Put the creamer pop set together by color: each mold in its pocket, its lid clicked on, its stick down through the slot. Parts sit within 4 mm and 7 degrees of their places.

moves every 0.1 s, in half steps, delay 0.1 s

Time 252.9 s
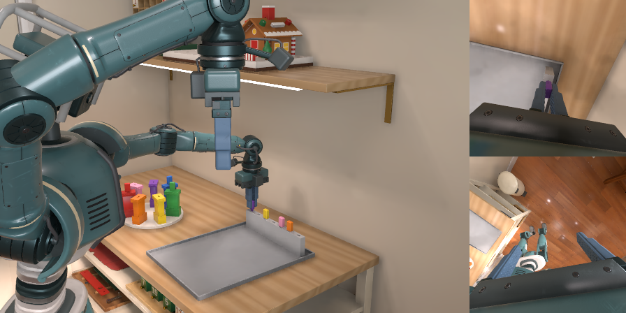C517 R495553424499600499501499400110e432527396 L514659646502600500583499556011e443596622

L496390502
L463400521500506500500
L425426540500512502500
L398450554498518502500
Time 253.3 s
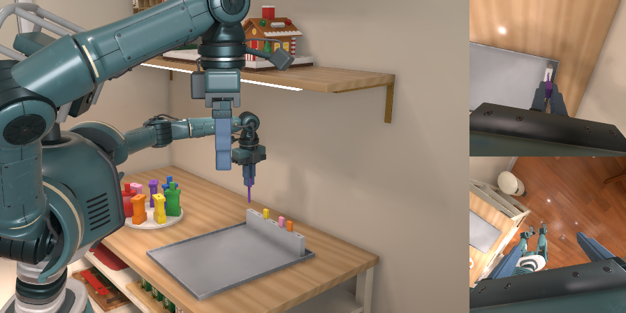C517 R495553424499600500501500400110e432527396 L507639650502600501585498552011e435590626

L392460556498520500500
L390466559500520500500
L390470557500518502500
L386474559500520502500
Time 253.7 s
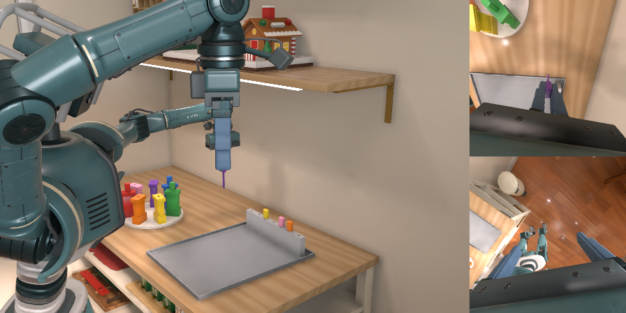C517 R495553424499600500501500400110e432527396 L484632662501600500592499540011e416588630

L386476559500520500500
L386480559500520500500
L386484559500520502500e438500497
L386488561500520502500e447504494
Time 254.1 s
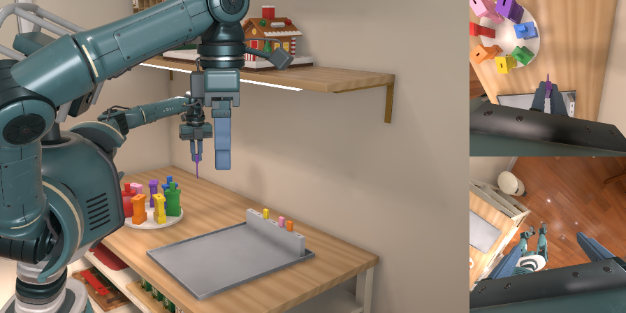C517 R495553424499600500501500400110e432527396 L460628674501600500597499526011e401586629

L386492561500520500500
L386498561500520500500
L388508559500522500500
L394526554500520502500
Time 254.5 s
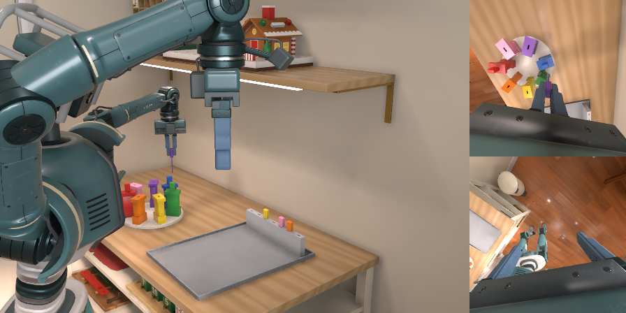C517 R495553424499600500501500400110e432527396 L436628687502600499599499511011e392586628

L407540547500516502500
Re502500500 L440546533502510500500e490512499
L473540516502506500500
L492524505
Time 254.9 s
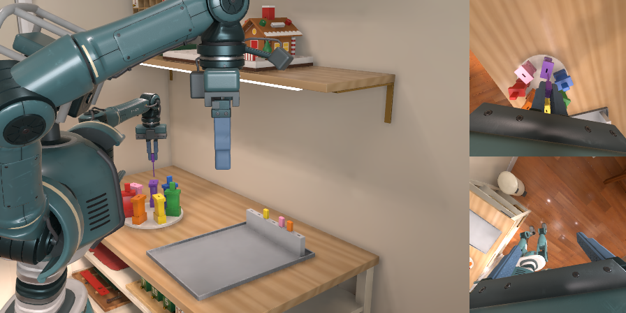C517 R495553424499600499501499400110e433527396 L422637694501600500600499503011e389587627

L498508500
hold
hold
L500504500
L500506500
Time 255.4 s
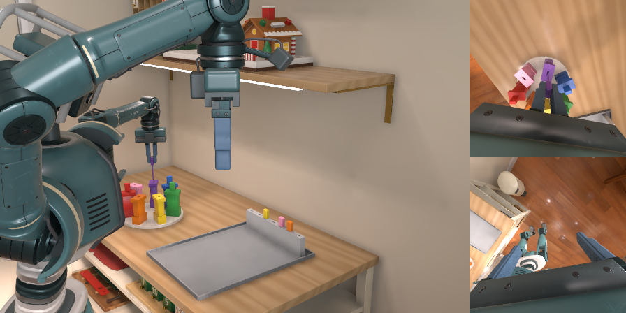C517 R495553424499600499501499400110e433527396 L422638694501600500600499503011e389587627

L500510500
L500510500
L500512500
L500512500
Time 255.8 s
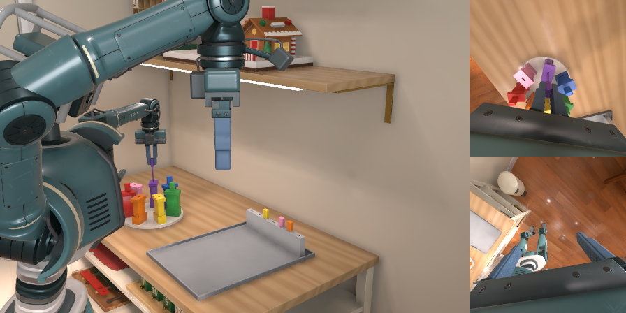C517 R495553424499600500501500400110e433527396 L422640694501600500600499503011e389588627

L500510498
hold
L500500500
hold
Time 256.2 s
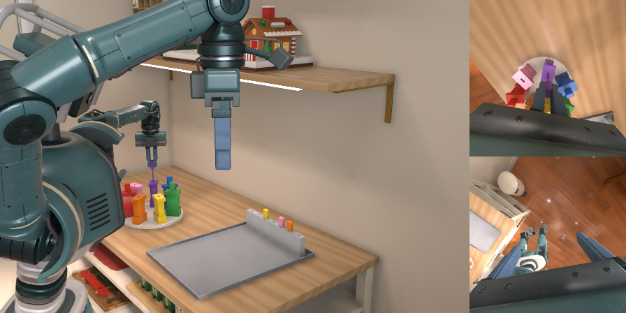C517 R495553424499600500501500400110e433527396 L422641694501600500600499503011e388588627

L502502500
L500514500
L500530500
L500548502
L500558502
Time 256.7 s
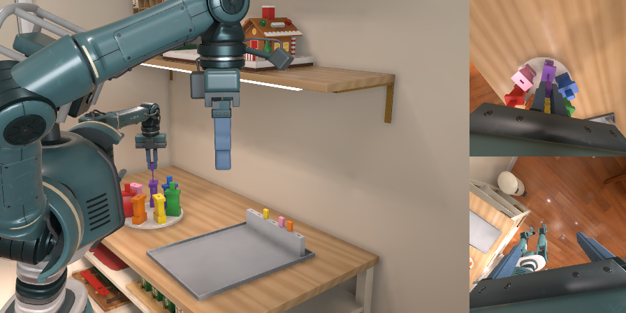C517 R495553424499600500501500400110e433527396 L422644694501600500600499503011e389588627

L500550500
L500532500
L500516500
hold
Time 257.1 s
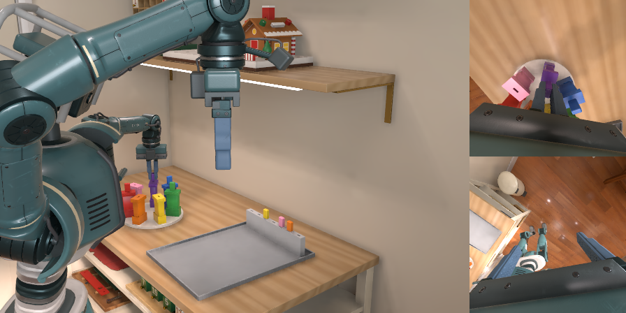C517 R495553424499600500501500400110e433527396 L422655694501600500600499503011e390590627

hold
hold
L498500500500500500513
hold
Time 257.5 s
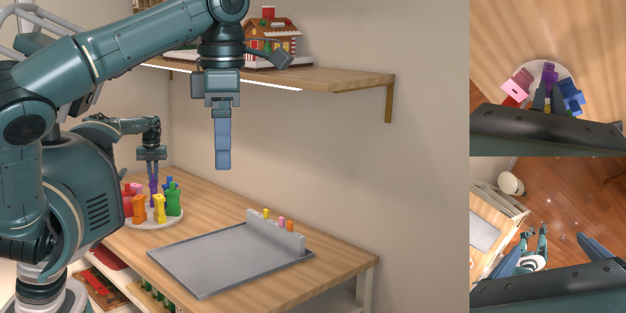C517 R495553424499600500501500400110e433527396 L422655694501600500600499503011e390590627

L500500500
hold
L500488500
L500466500
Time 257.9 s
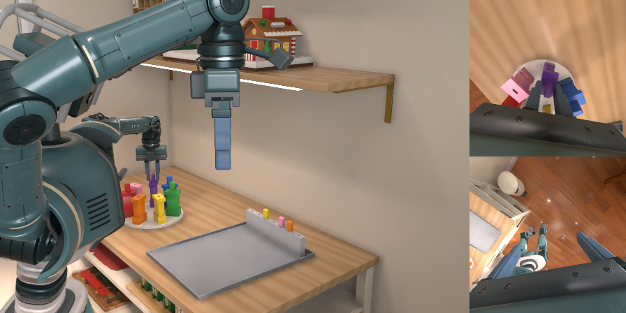C517 R495553424499600499501499400110e433527396 L422654694501600500600499503024e389590627

L508436495e494492498
L521410488500498500500e494490500
L544412473500492500500
L575438454500488500500
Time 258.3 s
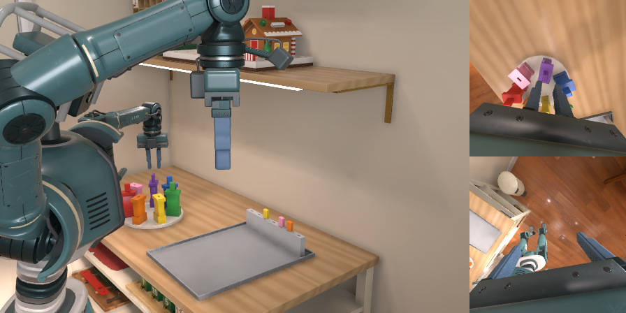C517 R495553424499600499501499400110e433527395 L426638692501600500600499505024e388588627

L598466440500484500500
L607486434498484500500
L605500434498482500500
L607510434500482500500e541506511
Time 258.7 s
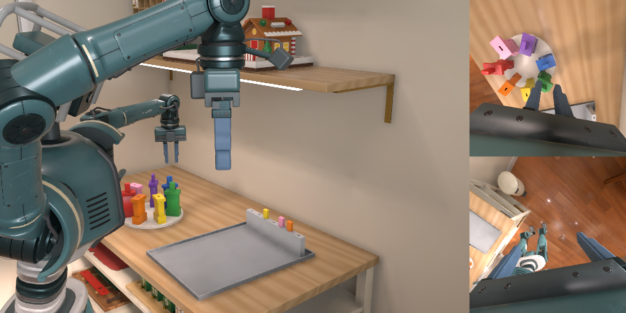C517 R495553424499600499501499400110e433527395 L447634679501600500599499517024e392586628

L607514434500482500500e547508508
L607516434500484500500
L605518434498484500500
L603522434498484498500
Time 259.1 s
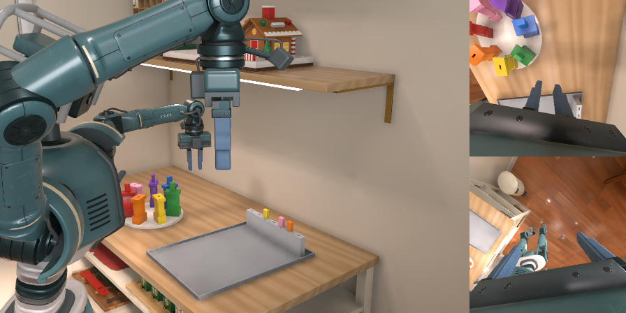C517 R495553424499600500501500400110e433527396 L470637665500600500596500529024e404588630

L603524436500484498500
L603526436500484500500
L603528434500484500500
L603530434500484498500
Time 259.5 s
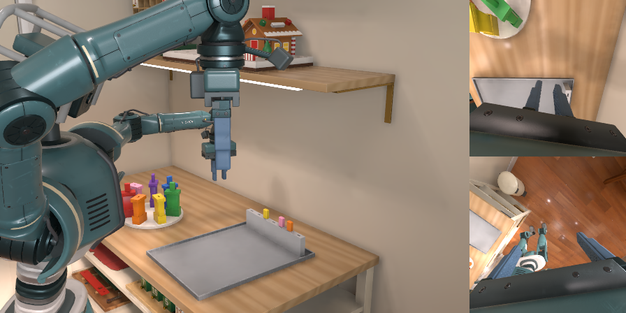C517 R495553424499600499501499400110e433527396 L491642651500600500592500540024e419589629

L601532436500484498500e585506485
L601534436500484500500e592506475
L600534438500484500500e596508469
L594540441500486500500
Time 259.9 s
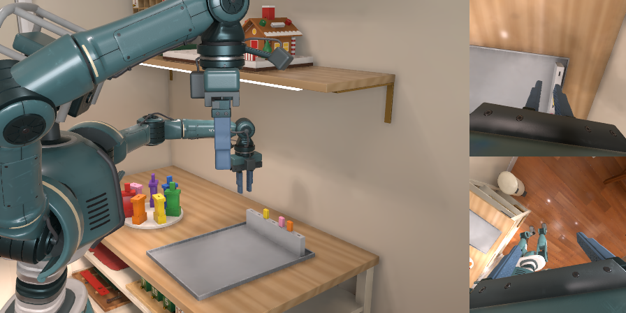C517 R495553424499600499501499400110e433527396 L510648639501600499587500549024e434590626

L579534452500488498500
L554530466500492498500
L529520482
L510508493502498500500
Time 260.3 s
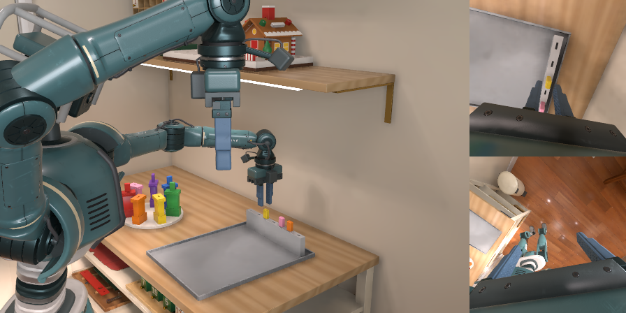C517 R495553424499600500501500400110e433527396 L525655630501600499583499555024e451594618

hold
L500498500500500500500
hold
hold
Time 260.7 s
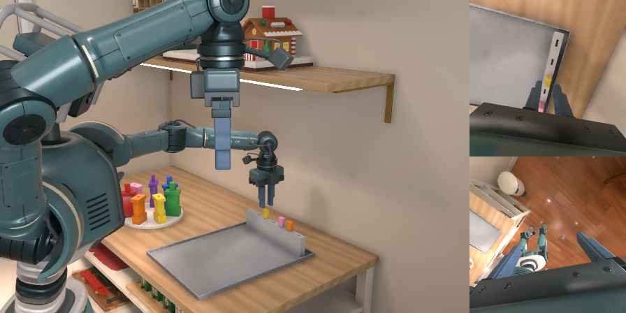C517 R495553424499600500501500400110e433527396 L525655630501600500583499556024e451594618

L500510500
L500522502
L500534502
L500538500
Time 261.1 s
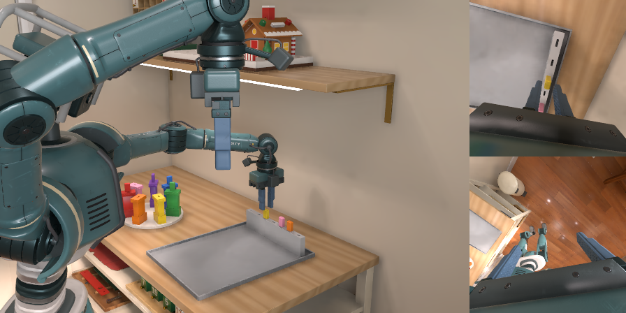C517 R495553424499600500501500400110e433527396 L526658630501600500583499556024e451594618

L500532500
L500522500
L500512500
L500504500
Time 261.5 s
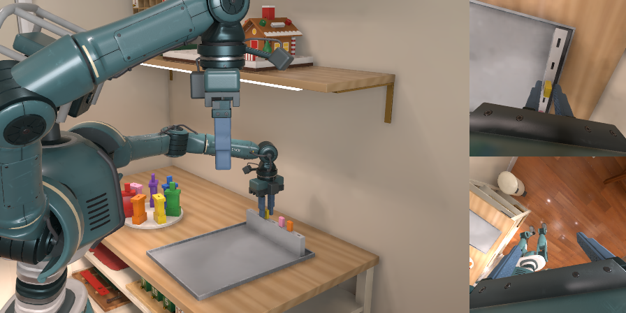C517 R495553424499600499501500400110e433527396 L526664630501600500583499556024e452597617

hold
hold
L500500500500500500476
hold
hold
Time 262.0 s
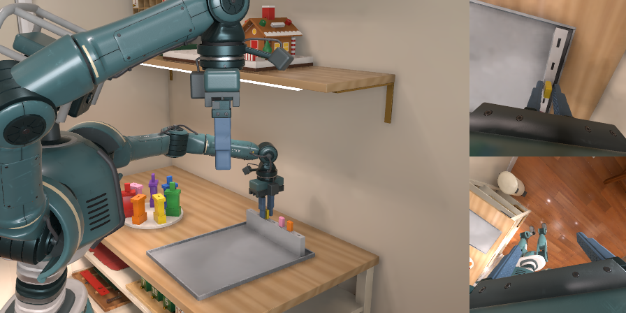C517 R495553424499600499501500400110e433527396 L526664630501600500583499556016e452597617

hold
hold
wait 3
L500486500
L500464500
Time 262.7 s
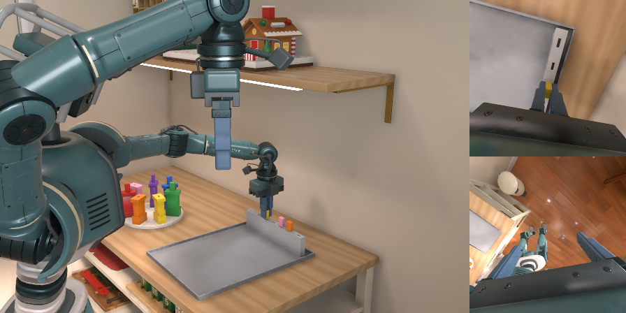C517 R495553424499600500501500400110e433527396 L526664630501600500583499556011e452597617

L500430500
L500396500
L479394508
L435422519500502500500
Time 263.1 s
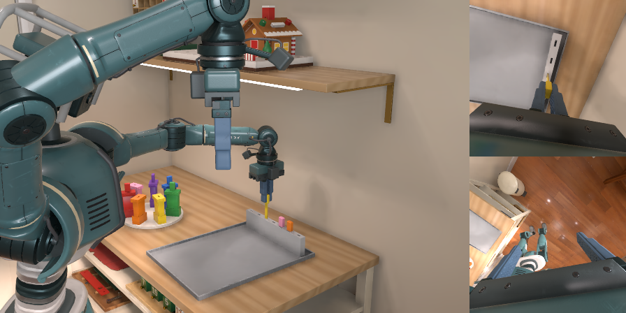C517 R495553424499600499501499400110e433527396 L525647630501600500583499556011e451592618

L398456530
L380474535500502500500
L376482536498504502500
L374488534498506502500
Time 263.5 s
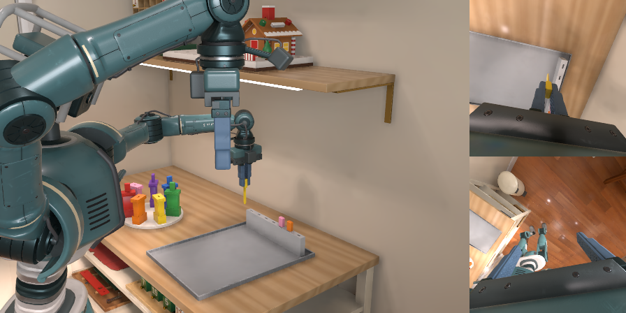C517 R495553424499600500501500400110e433527396 L501638637502600500584498554011e426589628

L374490534
L372492536500504502500
L372494536500506502500e383500495
L374494536e387502487
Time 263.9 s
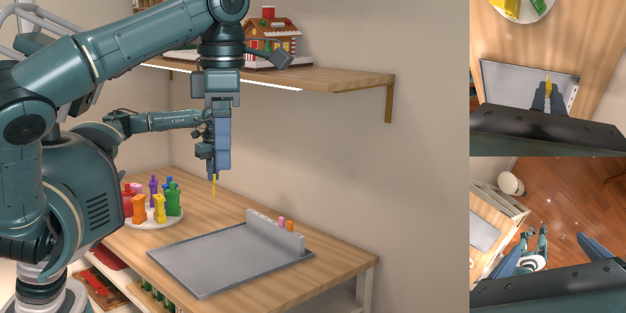C517 R495553424499600500501500400110e433527396 L475636644501600500586499551011e401588629

L374494536498504500500e390506480
L376496536498504500500e397502470
L376500534500506500500e405504465
L382502533500506502500e415502460
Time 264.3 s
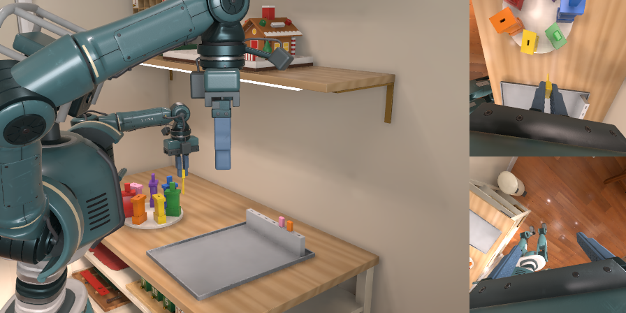C517 R495553424499600499501500400110e433527396 L452636650502600499587499549011e384588625

L402506528e433502465
L431510519e456500475
L463510511
L486504505
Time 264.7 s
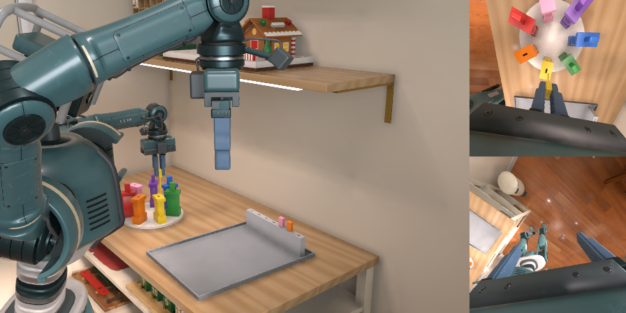C517 R495553424499600500501500400110e433527396 L433638655501600499588499547011e368589618

hold
hold
hold
L500504500500502500500
L500508500
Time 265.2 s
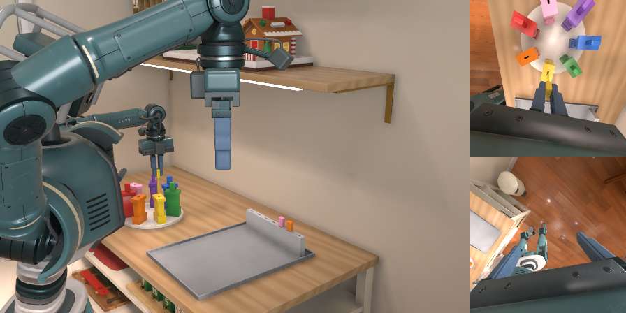C517 R495553424499600500501500400110e433527396 L433638656501600499589500546011e368589617

L500510500
L500510500
L500512500
L500514500
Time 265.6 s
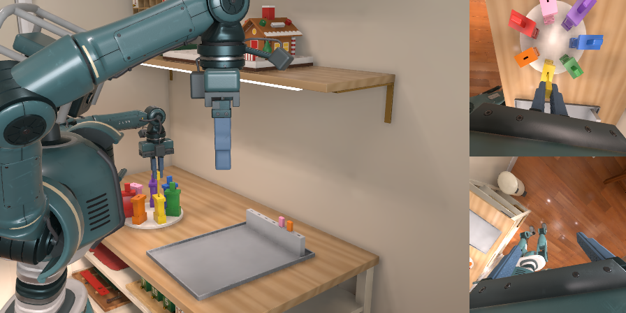C517 R495553424499600499501499400110e433527396 L433640656501600499589500546011e368589617

hold
hold
hold
L500514500
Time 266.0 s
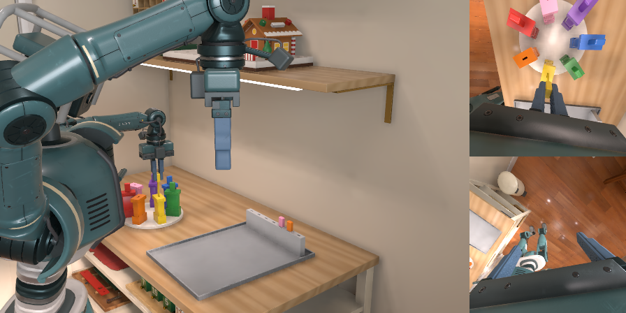C517 R495553424499600499501500400110e433527396 L433641656501600499589500546011e368589617

L500532500
L500550500e498510498
Re500502502 L500558500e500514500
L500550500e498512498
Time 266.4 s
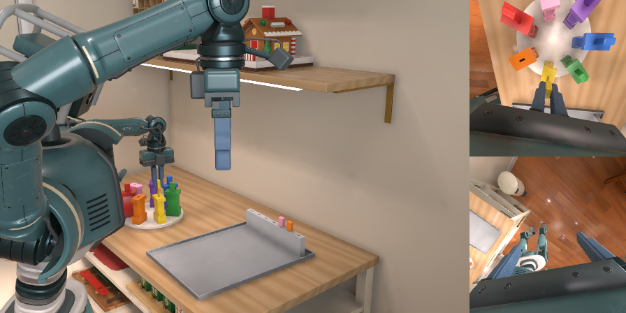C517 R495553424499600500501500400110e433527396 L433649656501600499589500546011e368590617

L500534500
hold
L500504500
hold
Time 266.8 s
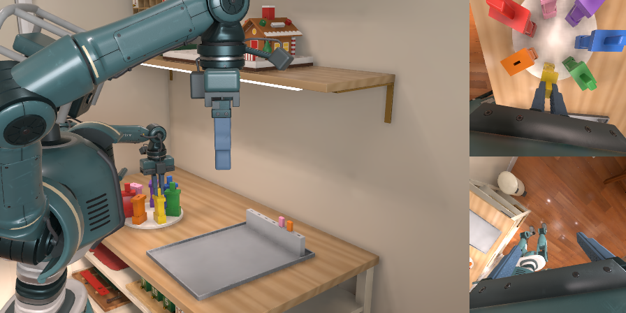C517 R495553424499600500501500400110e433527396 L433655656501600499589499546011e368591618

hold
L498502500500500500513
hold
hold
hold
